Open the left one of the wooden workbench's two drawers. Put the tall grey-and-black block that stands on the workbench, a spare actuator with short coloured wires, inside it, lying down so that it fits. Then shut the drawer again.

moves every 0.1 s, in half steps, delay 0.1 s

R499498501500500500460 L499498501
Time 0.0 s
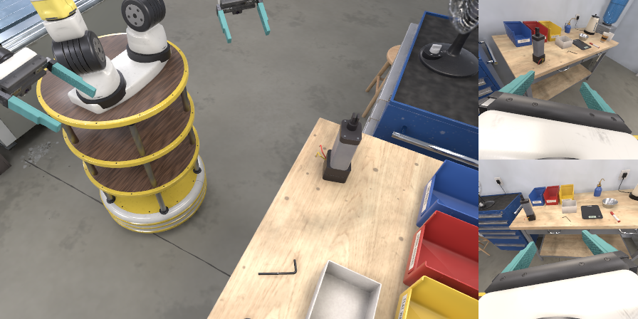C552 R415617375583548471471491405110e361549475 L508633470527545415404504472110e423549551

R508510500504502499460
R524528499513504496460
R542546495523506495500
R557562492530510493460
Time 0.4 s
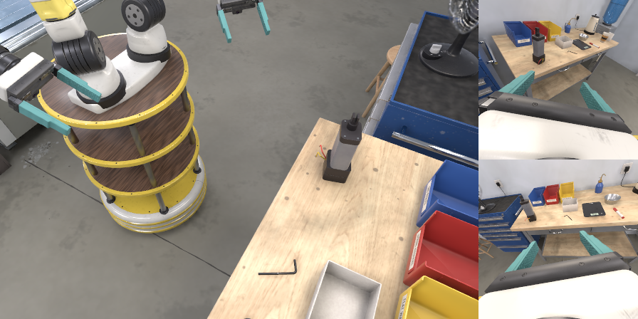C552 R419621374583549473469499405089e362549472 L508633470527545415404504472110e423549551

R565572492533512490460
R569574494533512490476
R568574492533512490500
R569574491534512489500
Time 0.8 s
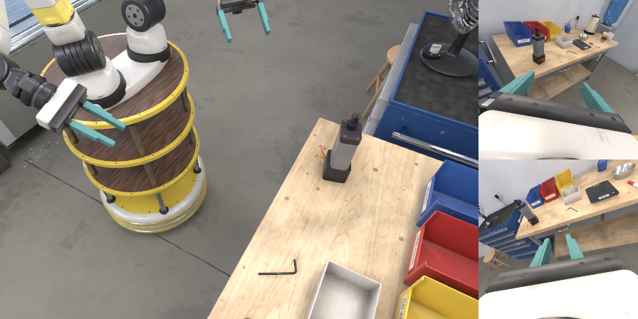C552 R436640372584549479462528412036e367550453 L508633470527545415404504472110e423549552

R569574491533512488500
R569572491533514488500
R568572492533514488500
R569572491533514488500
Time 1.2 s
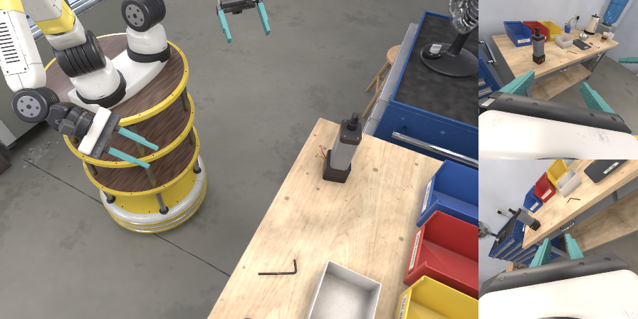C552 R450654370587547483458550424036e373553437 L508633470527545415404504472110e423549552

R568570489531516486500
R568570489531516486500
R568570489531516486500
R571570489530516488500
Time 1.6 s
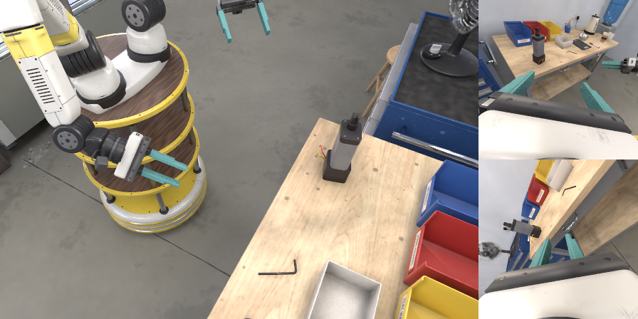C552 R466671367589542484456571445036e384563418 L508633470527545415404504472110e423549552

R568570489530518488500
R567570488530518488500
R567570488530518488500
R567570488530520488500
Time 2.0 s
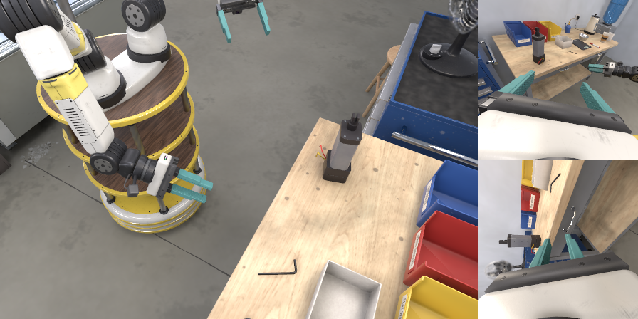C552 R481687364591538482458585469036e396577402 L508633470527545415404504472110e423549552

R567568488530520488500
R567568488530520488500
R565566486528520489500
R564564488527520490500
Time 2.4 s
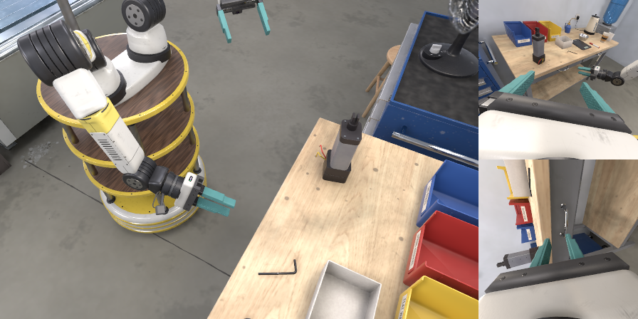C552 R498705361591535477464593500036e410599390 L508633470527545415404504472110e423549552

R552554491524518493500
R537540492517512494500
R521522496510508496500
R507506499504504499500
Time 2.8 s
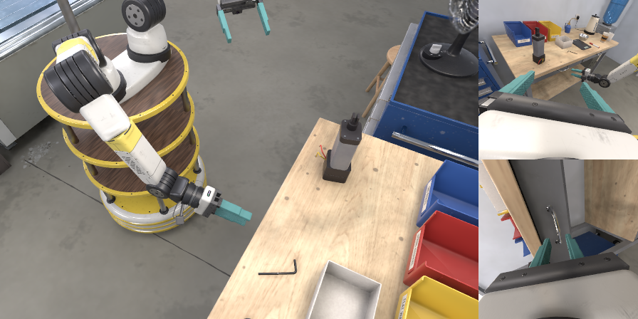C552 R507715359590534473469594516036e415610387 L508633470527545415404504472110e423549552

hold
hold
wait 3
R499496501
hold
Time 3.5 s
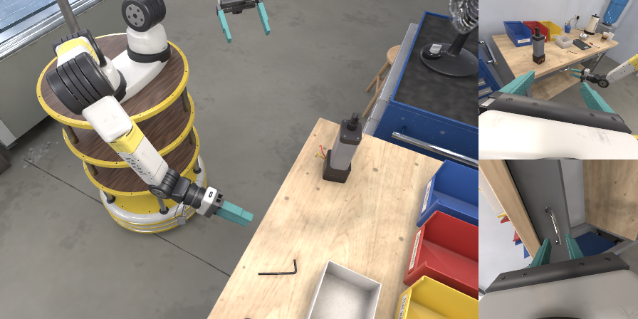C552 R507715359590534472469594517036e415609387 L508633470527545415404504472110e423549552

hold
R503498500
R520504495503500506500
R543512486506502511500
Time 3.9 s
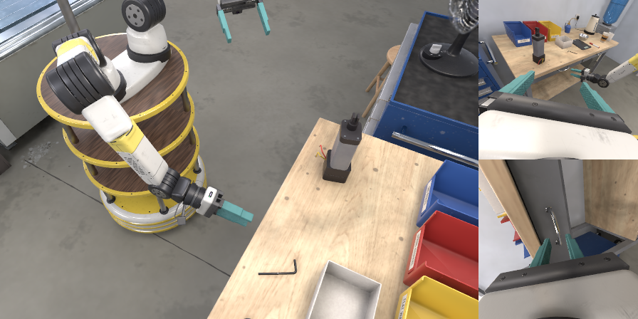C552 R508715359590535472469593517036e416609388 L508633470527545415404504472110e423549552

R561520479507502513500
R568526478507502513500
R558526482506502509500
R544518488
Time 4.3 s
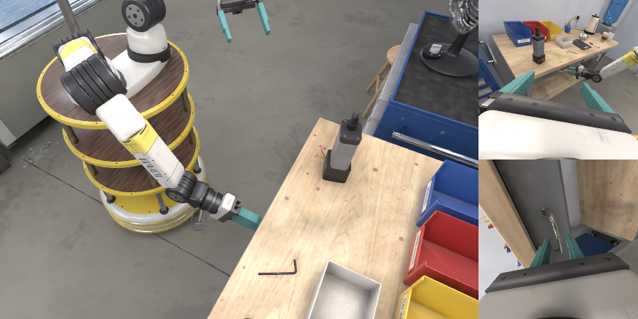C552 R520719355586543473461590522036e422612389 L508633470527545415404504472110e423549552

R521510493
R506502500499500501500
hold
R499496501500500500464
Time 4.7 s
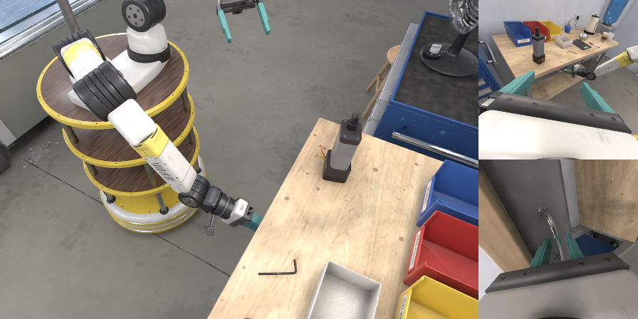C552 R526722353585545474460589522036e426616390 L508633470527545415404504472110e423549552

hold
hold
hold
hold
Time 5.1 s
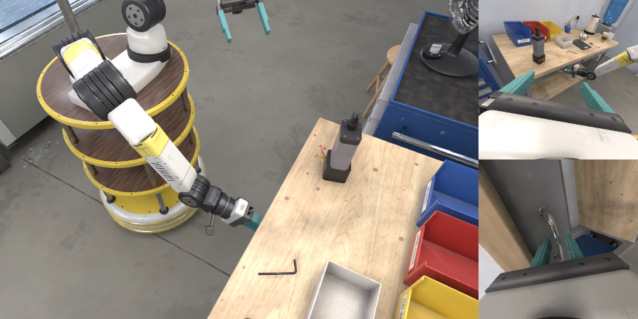C552 R526722353585545474460589523026e425616390 L508633470527545415404504472110e423549552

hold
hold
hold
R479496513 L507508485507494501496
R455496525 L519518462514488503500
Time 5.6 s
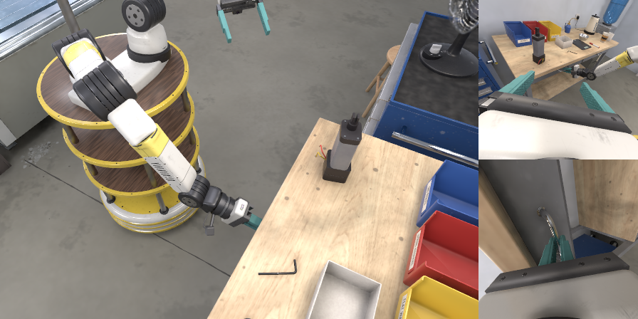C552 R526723353585545474460589523012e425617390 L508633470527545415404504472110e423549552

R425498543 L529526441517482506500
R405498554 L537532427520478509500
R402498557 L545534417520472509500
R406498553 L545534414515470507500
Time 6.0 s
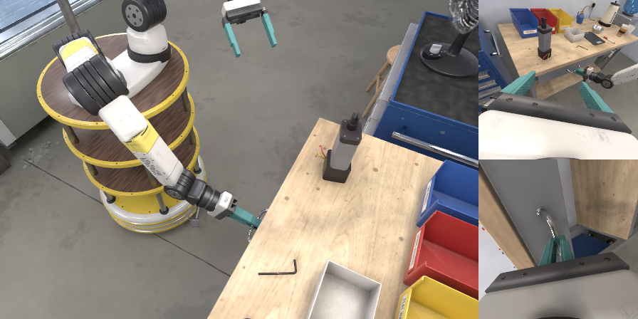C552 R513723361585545473461589523012e421611389 L515639457534557425408504461106e429549547

R422498546 L537528427508474503500
R435498539 L532520441504478501500
R440498536 L527522448503478503500e557518458
R427498543 L534524438500474500500e577528461
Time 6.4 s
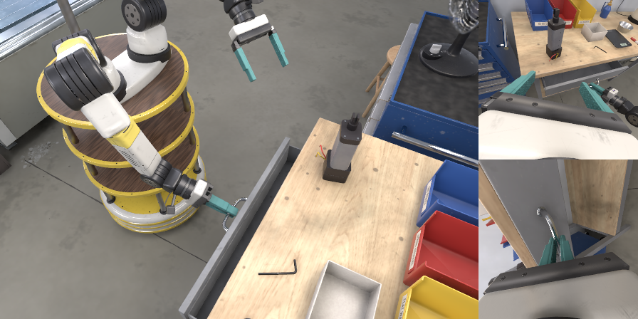C552 R495723370585545473461589523012e414607388 L524645441545564438417504444106e442552536

R413498552 L546524424497468497500e588540447
R405498554 L547522414492466494500e578546423
R409498553 L543526416489464491500e567550409
R426498542 L542524423489464486500
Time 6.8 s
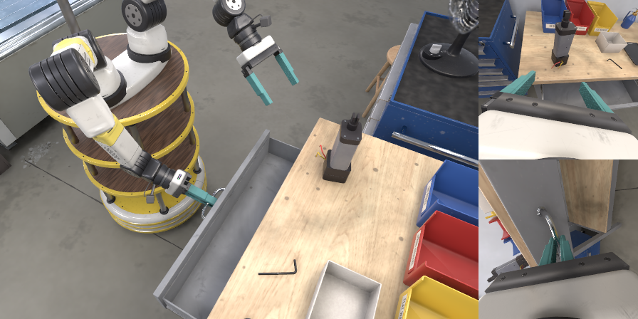C552 R478723380585545473461589523012e408606386 L533652424558563449432503427106e458559524

R446498531 L542522428487466484500
R470498518 L539520434487468482500
R487498510 L537518438489470480500
R496498504 L534516444489470480500
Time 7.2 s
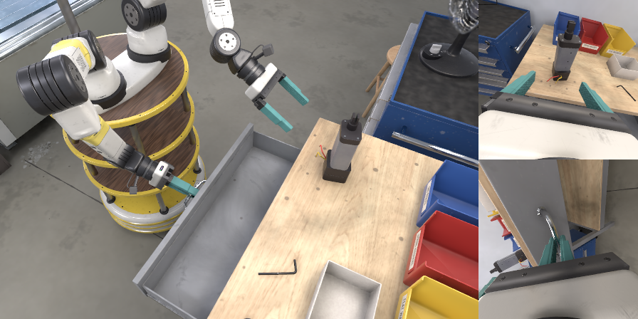C552 R466722387585545473461589523012e403607383 L542657408576552462454502411106e468571504

L530514451490472479500
L520510461492478480500
L514506472493484484500
L510500487496490490500
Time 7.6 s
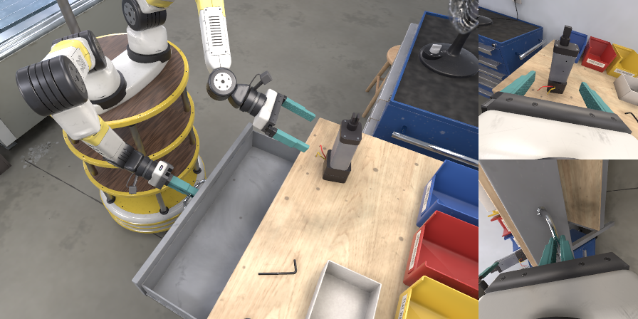C552 R466723387585545473461589523012e403607383 L549661396589538476473501404106e471585485

L503498497
hold
hold
hold
hold
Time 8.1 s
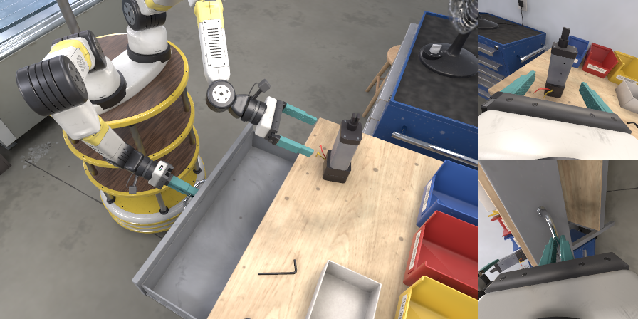C552 R466723387585545473461589523012e403607383 L550661394592534479478500403106e471589480

L500496506
hold
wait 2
L516506499
L537514495
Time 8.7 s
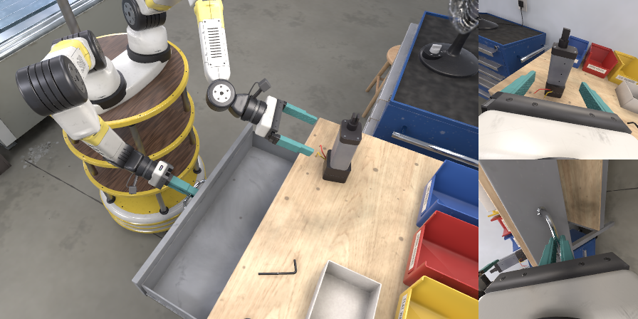C552 R466723387585545473461589523012e403607383 L550661394592534479477500403106e471589481

L557522489
L568528486
L571528486
L564524488499502499500
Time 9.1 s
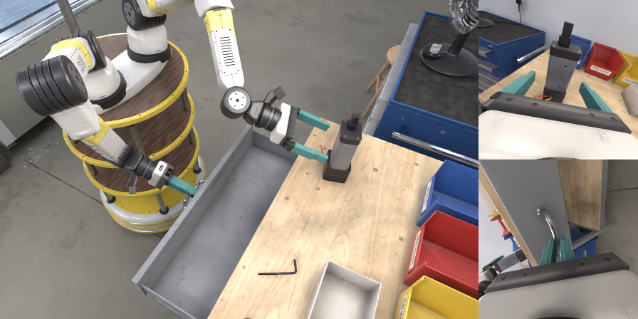C552 R466723387585545473461589523012e403607383 L562666392592534479478500402106e475597478

L550518491
L537512495500502500460
L521504496500502500460
L508500500500500500460
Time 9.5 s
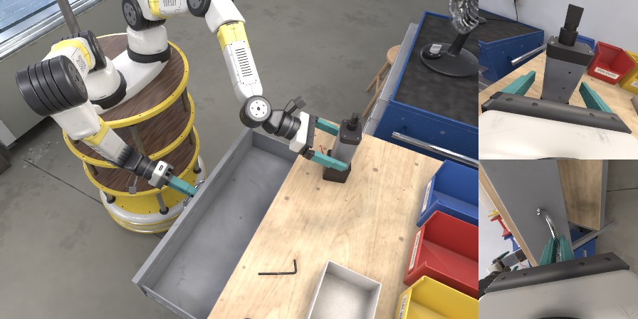C552 R466723387585545473461589523012e403607383 L574671389591534478477500403106e480607475

L501498501
L500498503499500499460
L499498504499500499460
L500500506499500501490
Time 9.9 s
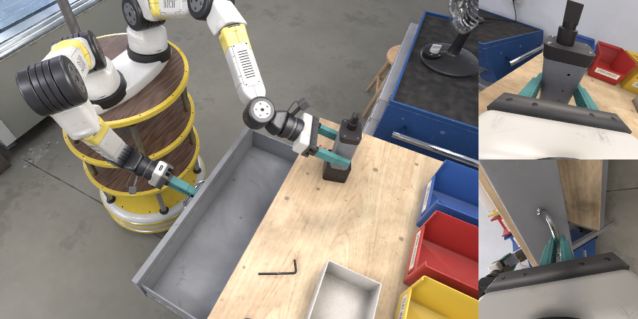C552 R466723387585545473461589523012e403607383 L575671388592534478477500403068e480608475

L500500506499500501490
L500498506500500500490
hold
hold
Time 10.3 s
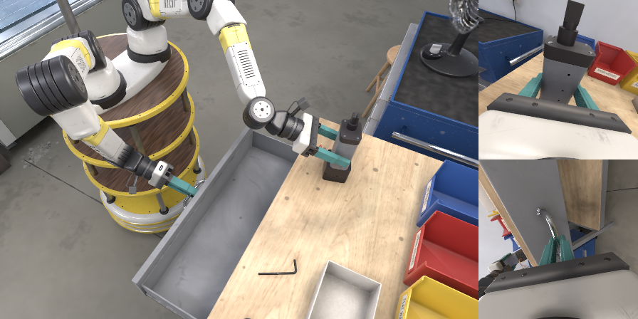C552 R466723387585545473461589523012e403607383 L575671388591534478477500403068e480608475

hold
hold
L499476504
L496454504497498503500
L482434501491496511500
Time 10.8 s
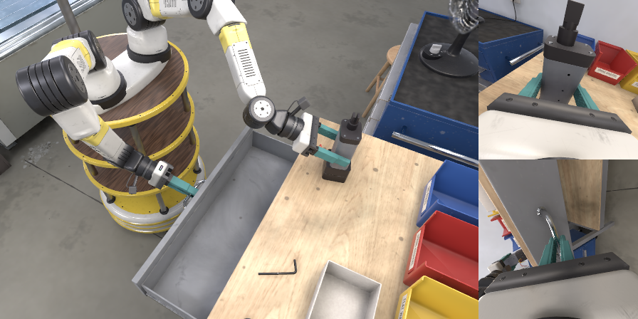C552 R466723387585545473461589523012e403607383 L575668388591536479477499403068e480606476

L465434498486492520500
L455460497481490524500
L455484497480488525500
L455498497481486527500
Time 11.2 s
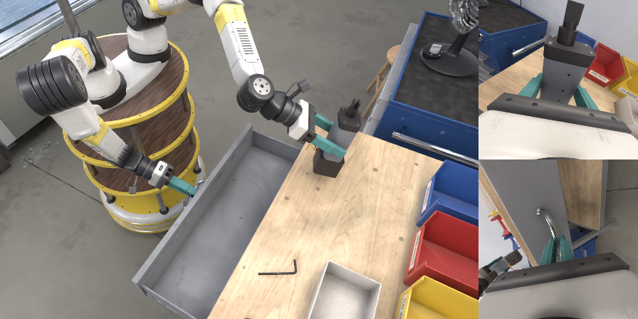C552 R466723387585545473461589523012e403607383 L567661387585548480484486402068e478599479

L453498495481486527500
L452498494481486527500
L453500495481486527500
L451502495481484527500
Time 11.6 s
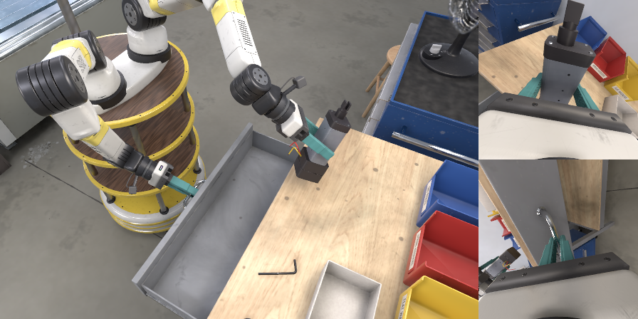C552 R466723387585545473461589523012e403607383 L557663386575563481500471404068e478598480

L451502495484482527500
L451502495484482527500
L451506495484484527500
L451506495484484527500
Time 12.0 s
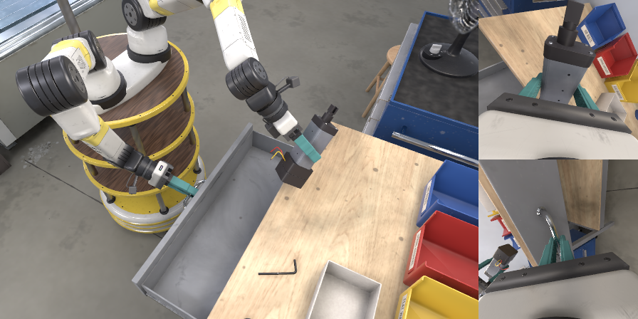C552 R466723387585545473461589523012e403607383 L547666384563576482519462409068e478598480

L451508495486482528500
L451508495487482530500
L451510495487482530500
L451510495487482530500
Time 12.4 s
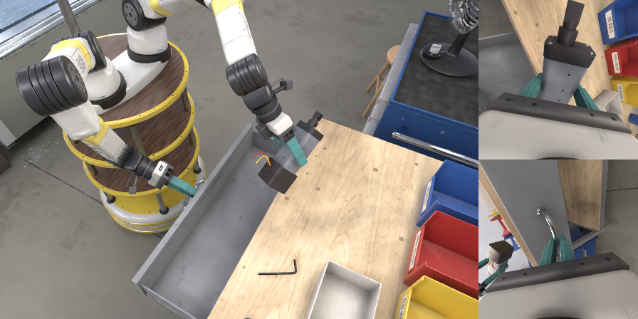C552 R466723387585545473461589523012e403607383 L537670382547586481540460417068e479600480

L451510495487482530500
L451510495488482528500
L451512495490482530500
L451512495488484531500
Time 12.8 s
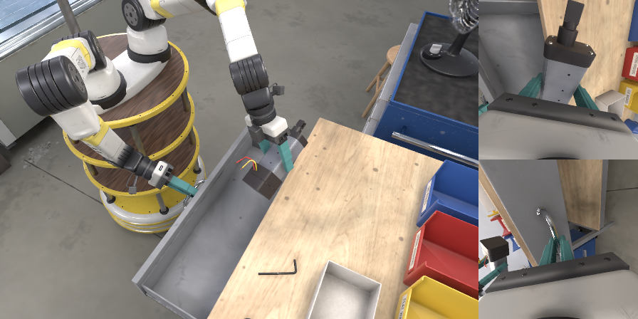C552 R466723387585545473461589523012e403607383 L526674380530593479559464428068e481602480

L451512495488484531500
L451514495490484532500
L451514495490486532500
L452514497491486531500
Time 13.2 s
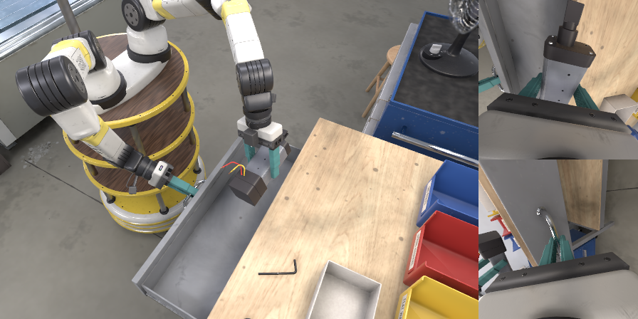C552 R466723387585545474461589523012e403607383 L516679378510596474575476439068e484606481

L451516495493486532500
L452516494491488534500
L456514495491490531500
L466508497493492524500
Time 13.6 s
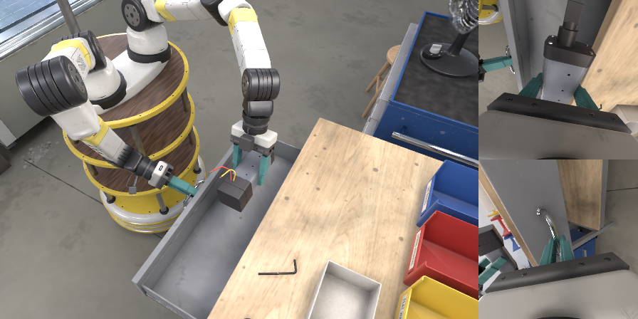C552 R466723387585545474461589523012e403607383 L504685376487594468586494448068e489612483

L476502498494494517500
L487496501
L496492504497500503500
hold
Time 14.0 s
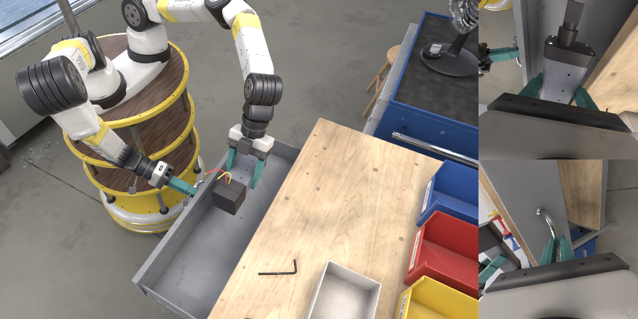C552 R466722387585545474461589523012e403607383 L501687376481592466587500451068e490614484

hold
L499514504
L499542504
L499570504
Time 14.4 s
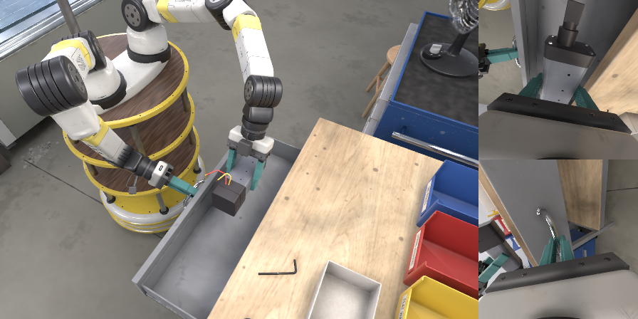C552 R466722387585545474461589523012e403607383 L501690376481592466587500451068e491615484

L500586503
L499596504
L499594504
L499586504
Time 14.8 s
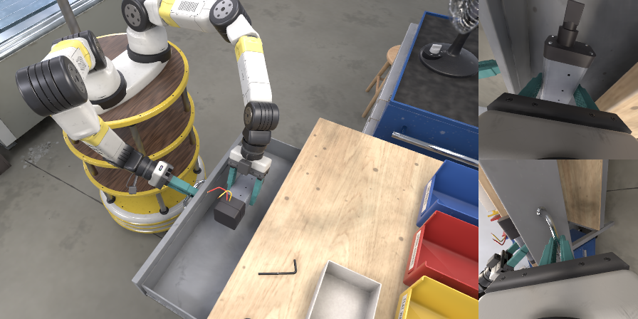C552 R466722387585545474461589523012e403607383 L501712376481592466587500451068e493625483

L501574504
L501554504
L497540503499500501524
L497518503
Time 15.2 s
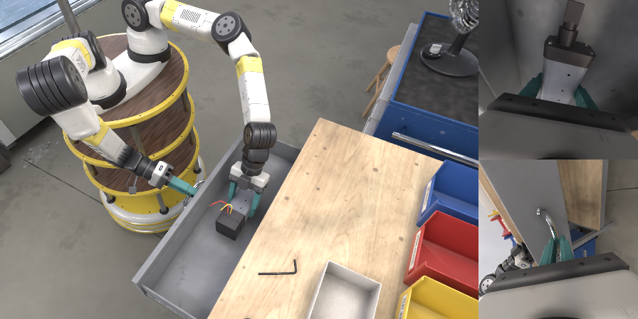C552 R466722387585545474461589523012e403607383 L501729376480592466587500451068e494636481

hold
hold
hold
L499502504
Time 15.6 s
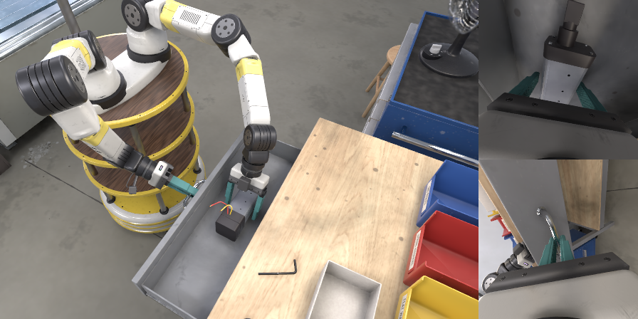C552 R466722387585545473461589523012e403607383 L501730375480592465587500451092e494638480

hold
hold
L503476511
L510452521
L515428530
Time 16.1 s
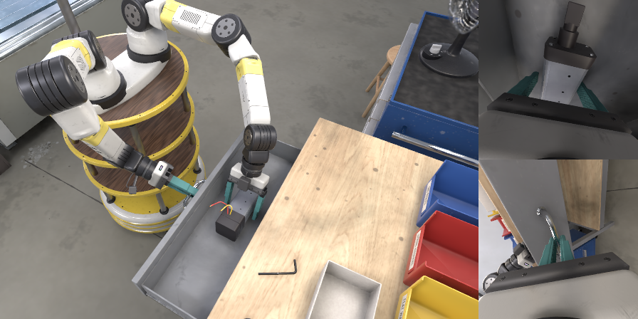C552 R466722387585545474461589523012e403607383 L501728376480592465587500451092e494637481

L515414535
L517404537500500500500
R500498500 L515400533
R518498490 L514398531
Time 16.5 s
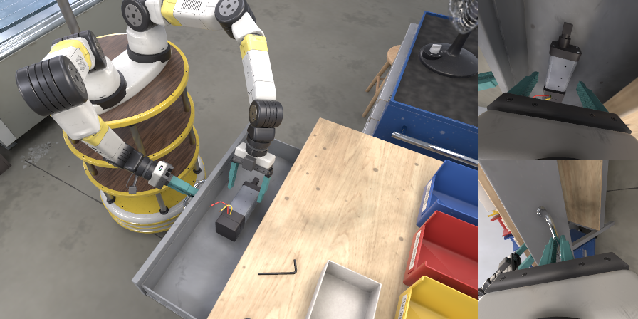C552 R466722387585545474461589523012e403607383 L505708384481592465587500451092e497621492

R544498476 L514400534
R575498457 L511406545
R594498447e545494520 L505416559
R599498444 L498430572
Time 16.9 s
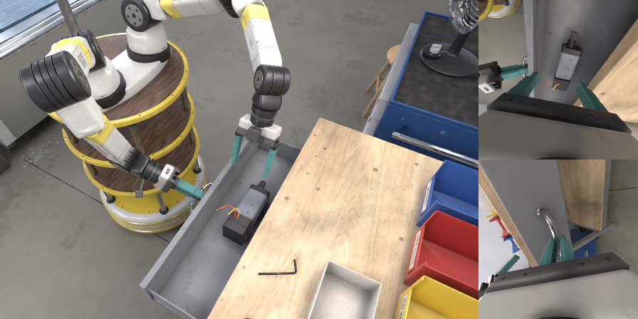C552 R474723383585545474460589524012e406606385 L508689391481592465587500451092e497611498

R598498446 L492444578
R595498446 L492460566
R595498446 L494474548
R597498444 L497488525
